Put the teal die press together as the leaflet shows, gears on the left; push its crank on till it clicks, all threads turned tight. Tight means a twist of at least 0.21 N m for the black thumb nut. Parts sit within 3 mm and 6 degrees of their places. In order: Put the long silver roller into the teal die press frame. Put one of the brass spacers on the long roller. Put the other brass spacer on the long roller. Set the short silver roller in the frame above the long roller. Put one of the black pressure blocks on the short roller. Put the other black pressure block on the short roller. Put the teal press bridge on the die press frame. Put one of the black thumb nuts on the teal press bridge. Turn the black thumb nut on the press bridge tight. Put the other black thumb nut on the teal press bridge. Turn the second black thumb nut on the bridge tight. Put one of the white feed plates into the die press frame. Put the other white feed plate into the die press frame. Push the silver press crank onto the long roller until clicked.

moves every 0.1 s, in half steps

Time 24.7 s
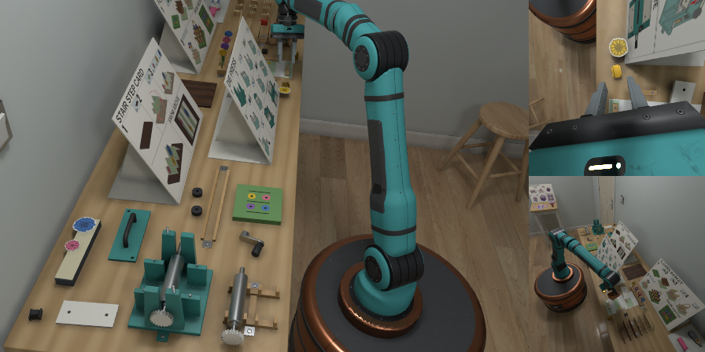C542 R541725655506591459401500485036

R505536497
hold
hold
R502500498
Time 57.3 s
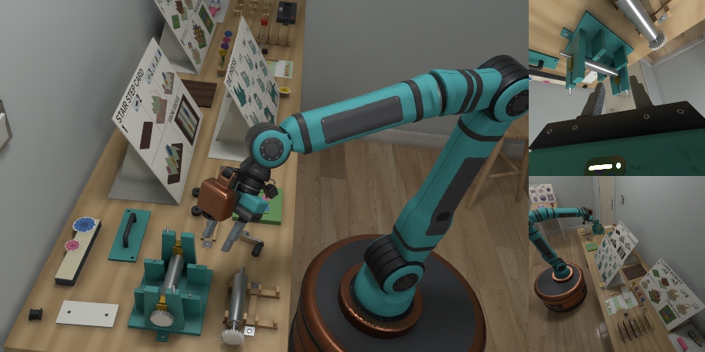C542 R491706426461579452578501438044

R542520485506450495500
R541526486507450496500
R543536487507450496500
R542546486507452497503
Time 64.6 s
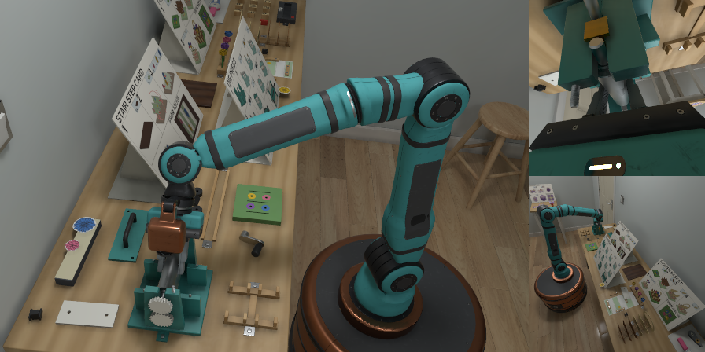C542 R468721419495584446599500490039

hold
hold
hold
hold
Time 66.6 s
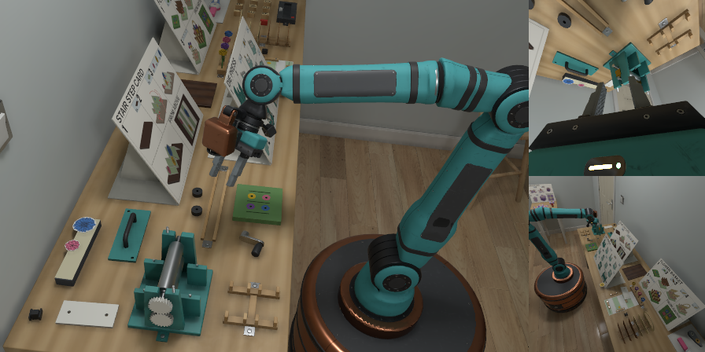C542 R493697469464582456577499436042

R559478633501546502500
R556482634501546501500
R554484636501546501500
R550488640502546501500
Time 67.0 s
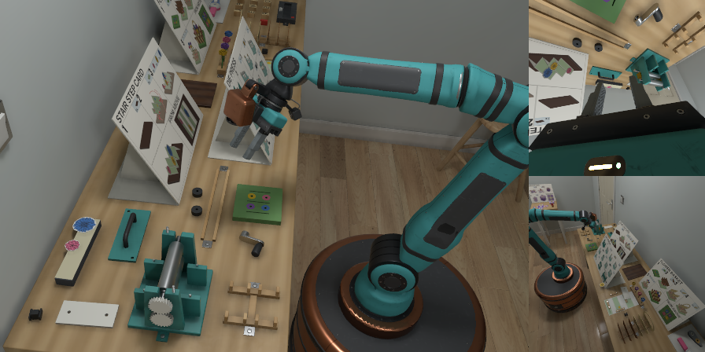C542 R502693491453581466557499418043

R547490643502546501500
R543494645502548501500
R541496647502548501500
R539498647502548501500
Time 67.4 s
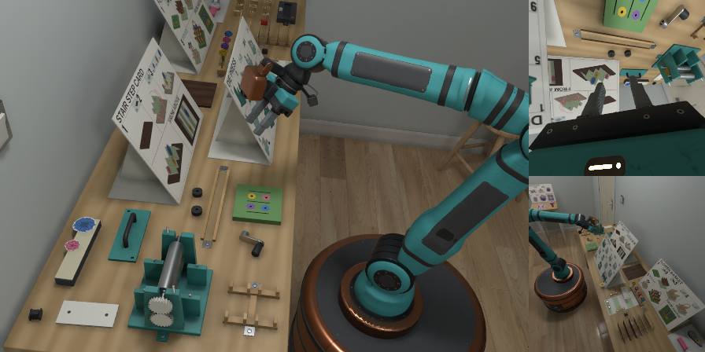C542 R510692515445581480533499406043

R534500650502548501500
R531504650502548501500
R529506651502548500500
R529506651502548500500
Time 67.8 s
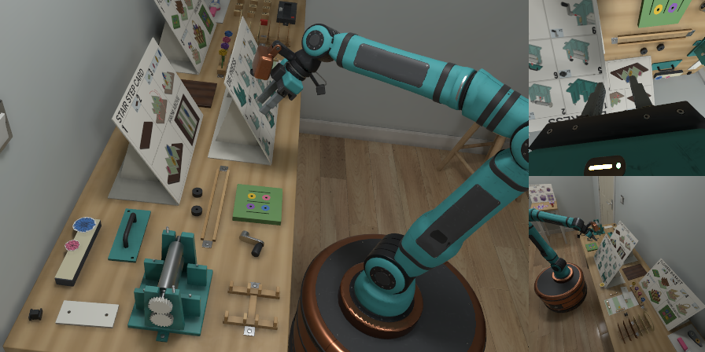C542 R515693540441580496506499400043

R529506652502548500500
R529506654502548500500
R530506652502548502500
R530506651502548502500
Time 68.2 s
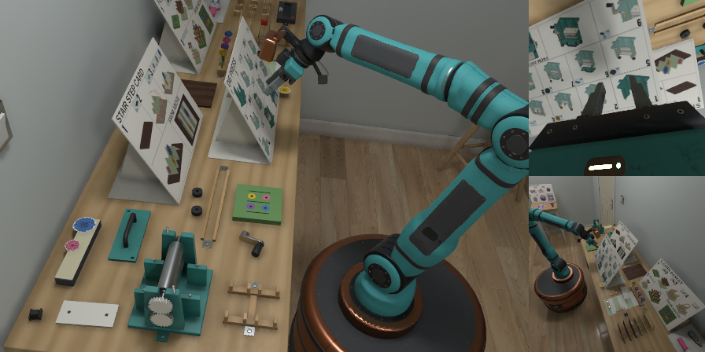C542 R520694565441580512479499402043

R531506651504548501500
R531506651504548501500
R532506652504548500500
R533506652503548501500
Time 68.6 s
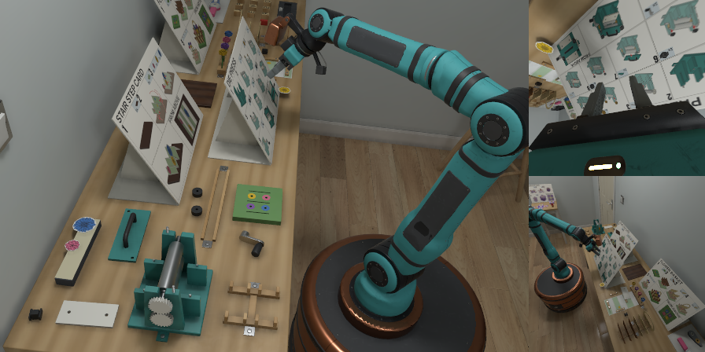C542 R525695590446579528453499412043

R533506650503548501500
R532504650503548501500
R534506649503546500500
R536506649503548500500
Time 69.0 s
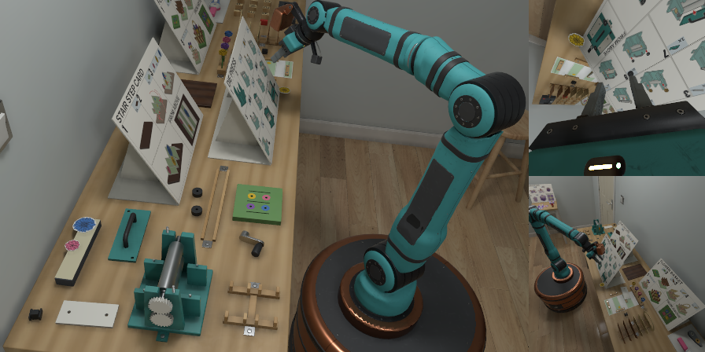C542 R530696615455579542431499428043

R535506649503548500500
R535504648504548501500
R535504647504548501500
R535506647504548501500
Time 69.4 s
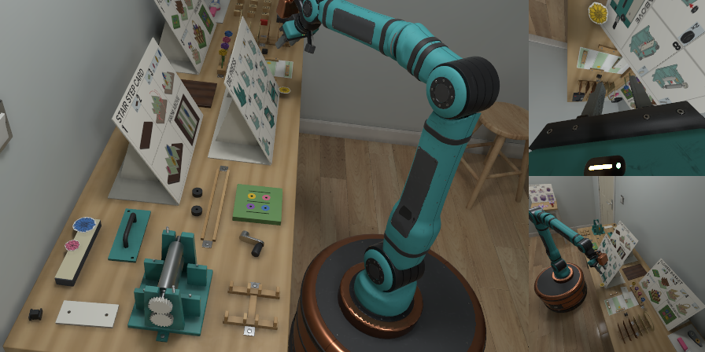C542 R536697640468579553414499450043

R533508646503546499500
R530510647503546499500
R524514646504546500500
R514520644504546499500
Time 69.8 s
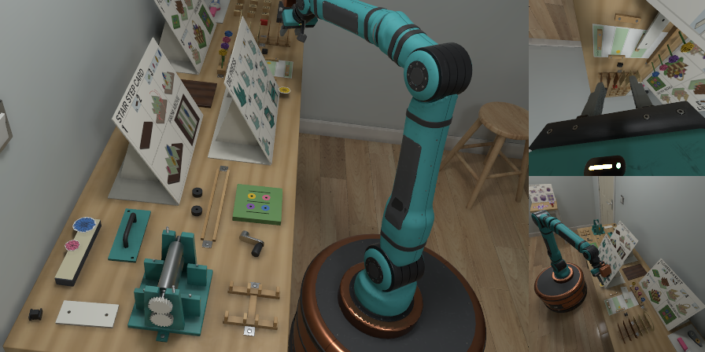C542 R541699665484578560403499475043

R502528641504546499500
R484540635504542499500
R466552627504538499500
R443564609502530498500
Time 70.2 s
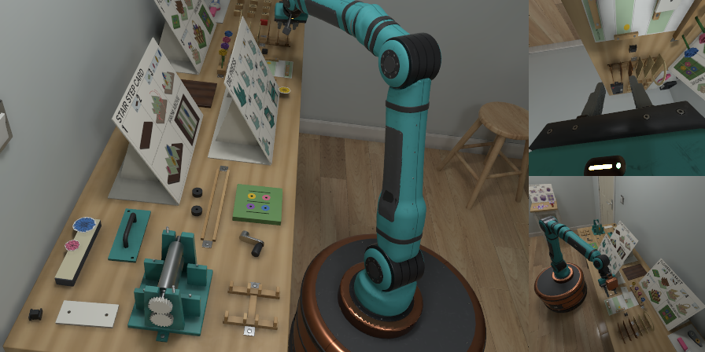C542 R540705688499577563400500499043

R425572591502524498500
R421580577502518500500
R430582567502516500500
R453576553
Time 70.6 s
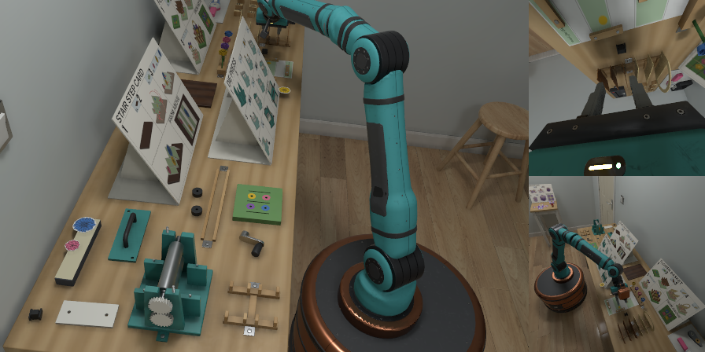C542 R527719702508577563401500512043

R476564537
R495540519
hold
hold
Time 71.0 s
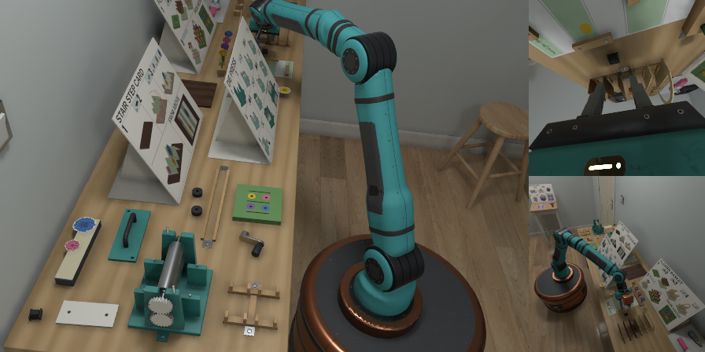C542 R524728707509577563401500514043

hold
hold
hold
hold
hold
R504496497
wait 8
R503520506
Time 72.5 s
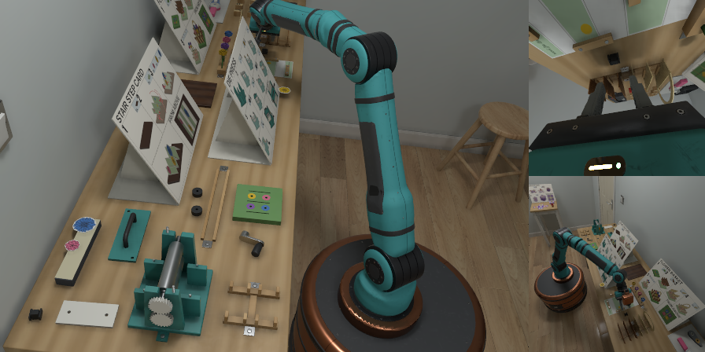C542 R524728707509577563401500514043

R504542514
R505560520
R505560520
R506550515
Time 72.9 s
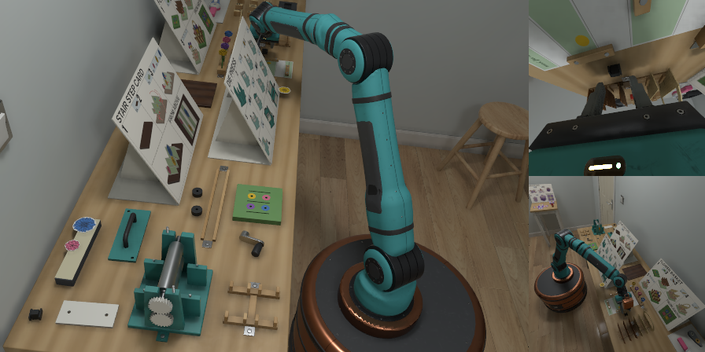C542 R524737710509577563401500514043

R504540514
R503526508
hold
R502502500
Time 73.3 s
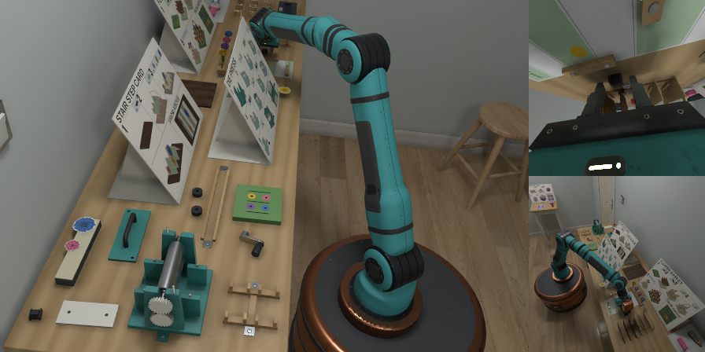C542 R525742712509577563401500514043

hold
hold
R502496500500500500460
R502496498500500500460
R502496498500500500460
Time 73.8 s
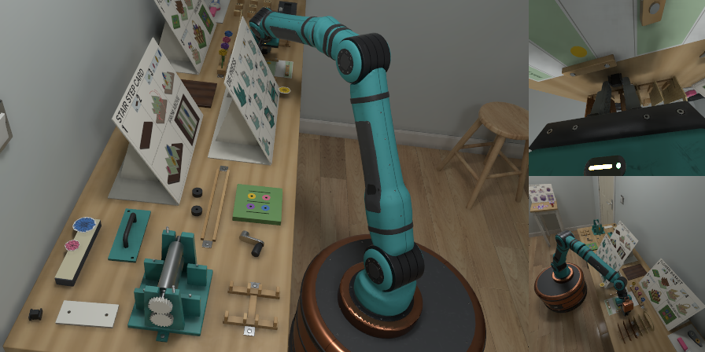C542 R525742712509577563401500514022

R502496498502500500478
hold
hold
hold
hold
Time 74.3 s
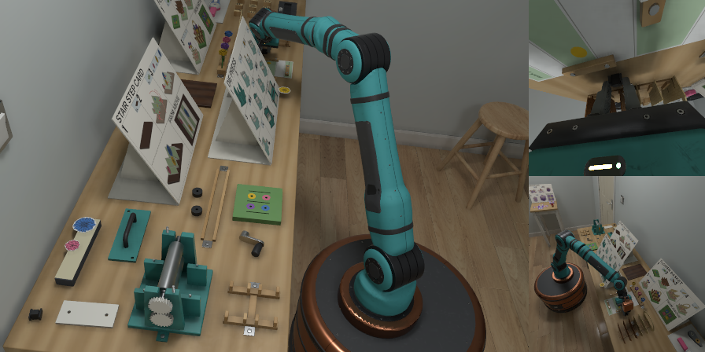C542 R525742712509576564401500514022

R504472499
R508448497
R525428480500498502500
R549428461500496502500
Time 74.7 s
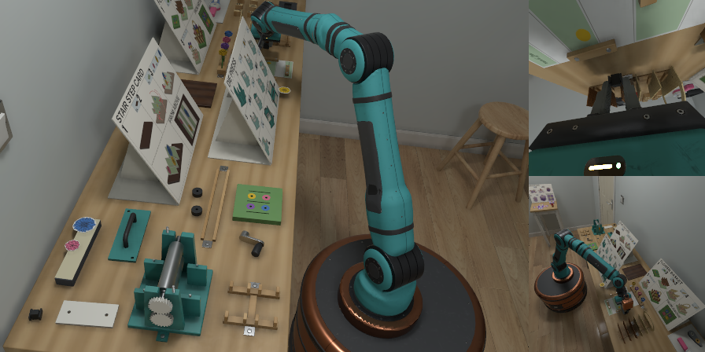C542 R527735710509576564401500514022

R576440439500492500500
R591450422500490500500
R585460403498486500500
R569464388498484500500
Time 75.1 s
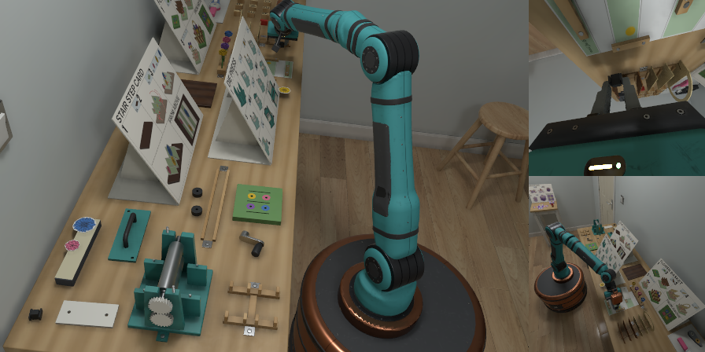C542 R540726697504576564400500507022

R542468374498482500500
R523472367500480500500
R504476362500478500500
R494478362500476500500
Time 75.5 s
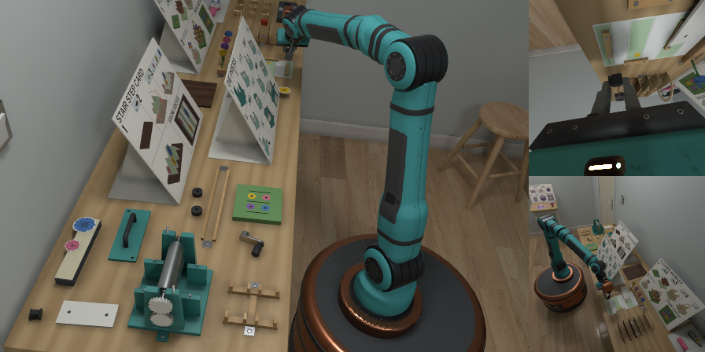C542 R544722675497576565400500495022

R483478361498476500500
R480480362498476500500
R475480360498476500500
R473480361498476502500
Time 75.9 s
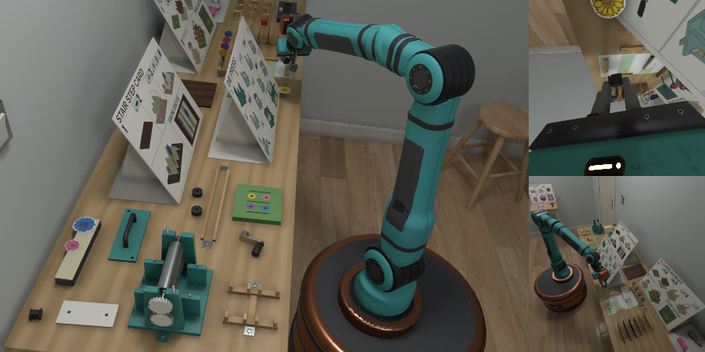C542 R541719654489576564402501483022

R472480361498476502500
R472480361498476502500
R473482361500476500500
R473480361500476500500
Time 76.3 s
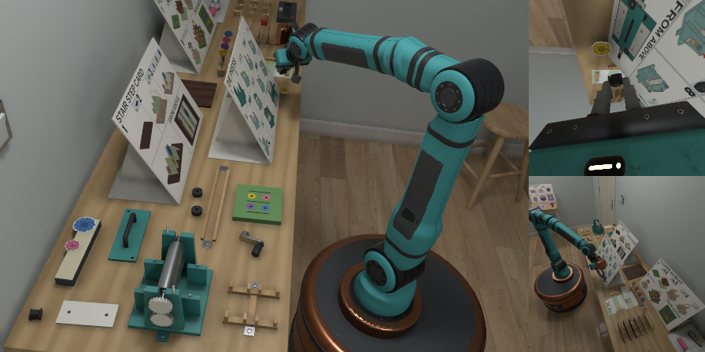C542 R535716628480576562405501468022

R472480360498476499500
R472480360497476501500
R472480361497476501500
R472482361499476502500
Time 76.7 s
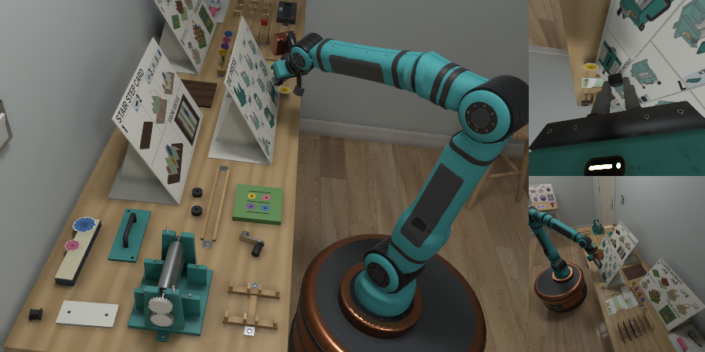C542 R530713604471576558411501455022

R473482360497476501500
R472480361499476502500
R472480360497476501500
R471480360497476501500
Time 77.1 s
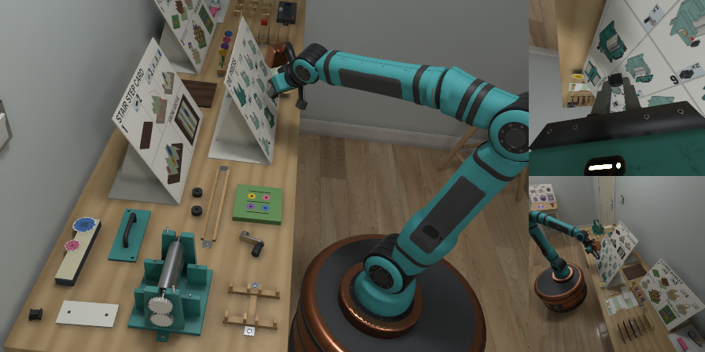C542 R526710581464576554418501443022

R472480361497476501500
R473480360499476502500
R472480360499474502500
R471480359500474500500
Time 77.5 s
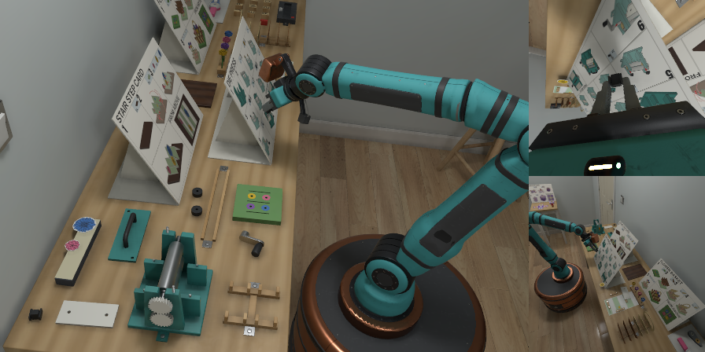C542 R521707557456576548426501432022

R469480360497474500500
R467482361497476500500
R465482361497476500500
R461482362497476500500
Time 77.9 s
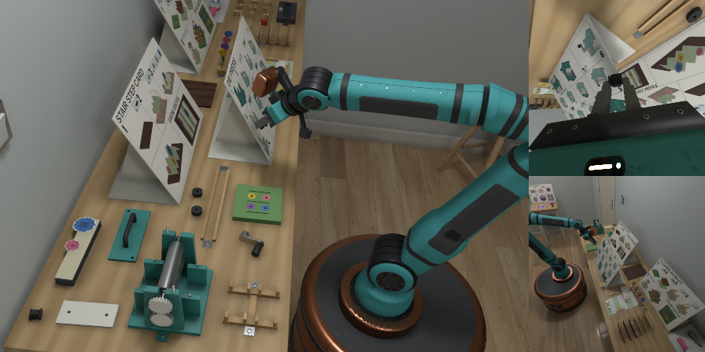C542 R515705533451576542436501423022

R457484363498476501500
R453486364498476501500
R449486364498476501500
R446486365497476499500
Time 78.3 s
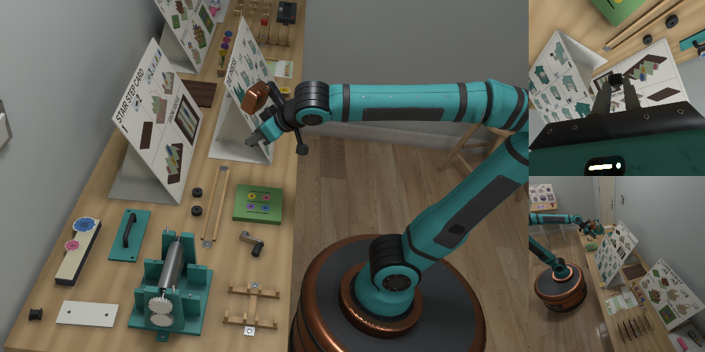C542 R508703511445576535447501415022

R443488366497474499500
R438488367497476499500
R435490369498476501500
R433490370498476501500
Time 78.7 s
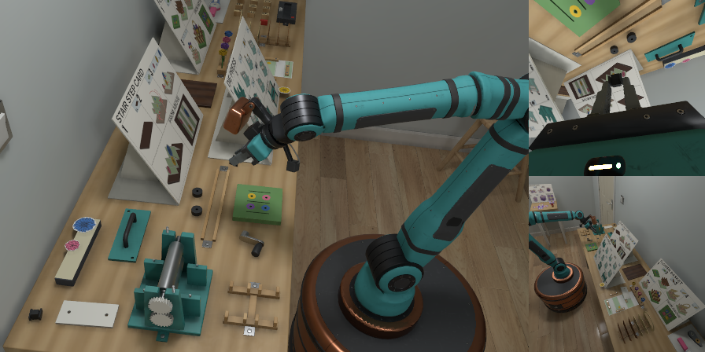C542 R497701489441576527460501409022

R432490371498476501500
R431492371498476501500
R428492371498476501500
R429492372498476501500
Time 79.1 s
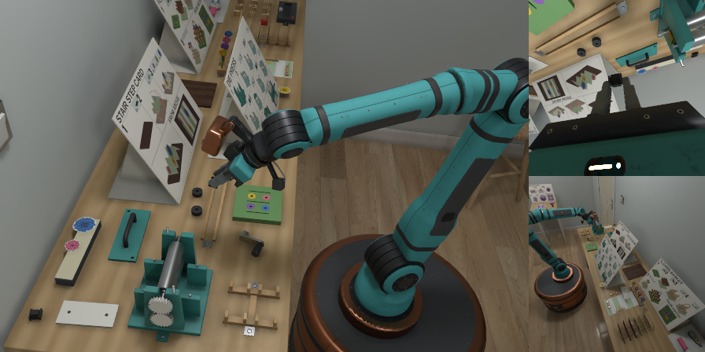C542 R486700467438576519473501404022

R430490371498476501500
R431490372498478501500
R432500376498478500500
R439512388498480500500
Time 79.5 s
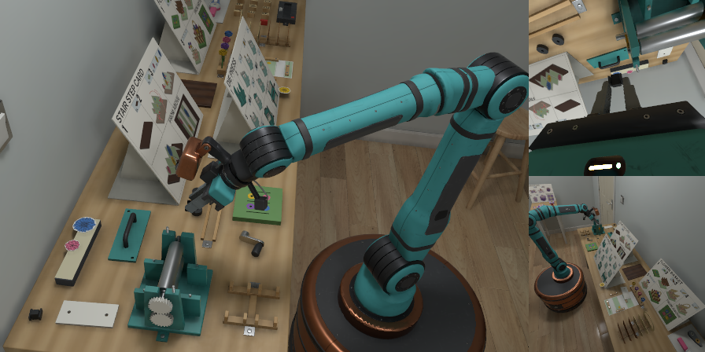C542 R474700446437577510485501401022

R456528420498484500500
R476540455
R490532481
hold
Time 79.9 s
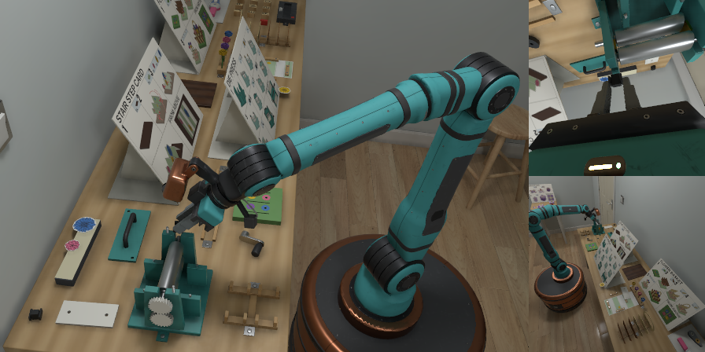C542 R470706438436577506490500400022

hold
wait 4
R500498502
hold
hold
